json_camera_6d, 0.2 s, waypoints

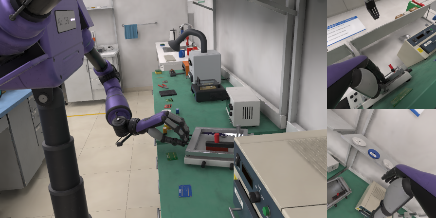R 136 -397 880, 7 94 33, 100 -8 2, 168, tips 26 -19 216, 37 182 218, 7 183 219, -22 184 213, -49 181 180. L 93 153 1444, 83 56 -3, -49 75 44, 1, tips 27 -69 217, 37 -96 220, 7 -97 219, -22 -98 213, -49 -95 191. Camera 1538, -7 -94 -33
{"right": {"position": [0.136, -0.397, 0.880], "rotation": [-0.048, -0.323, 0.945, 0.996, -0.081, 0.023], "gripper": 0.168, "thumb": [0.026, -0.019, 0.216], "index": [0.037, 0.182, 0.218], "middle": [0.007, 0.183, 0.219], "ring": [-0.022, 0.184, 0.213], "little": [-0.049, 0.181, 0.180]}, "left": {"position": [0.093, 0.153, 1.444], "rotation": [-0.268, 0.345, -0.900, -0.491, 0.754, 0.435], "gripper": 0.001, "thumb": [0.027, -0.069, 0.217], "index": [0.037, -0.096, 0.220], "middle": [0.007, -0.097, 0.219], "ring": [-0.022, -0.098, 0.213], "little": [-0.049, -0.095, 0.191]}}

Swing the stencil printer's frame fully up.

{"right": {"position": [0.136, -0.397, 0.879], "rotation": [-0.049, -0.323, 0.945, 0.996, -0.082, 0.023], "gripper": 0.168, "thumb": [0.026, -0.018, 0.216], "index": [0.037, 0.182, 0.218], "middle": [0.007, 0.183, 0.219], "ring": [-0.022, 0.184, 0.213], "little": [-0.049, 0.181, 0.180]}, "left": {"position": [0.092, 0.145, 1.441], "rotation": [-0.268, 0.339, -0.902, -0.498, 0.752, 0.431], "gripper": 0.000, "thumb": [0.030, -0.101, 0.204], "index": [0.035, -0.075, 0.212], "middle": [0.007, -0.087, 0.215], "ring": [-0.021, -0.093, 0.211], "little": [-0.049, -0.095, 0.191]}}
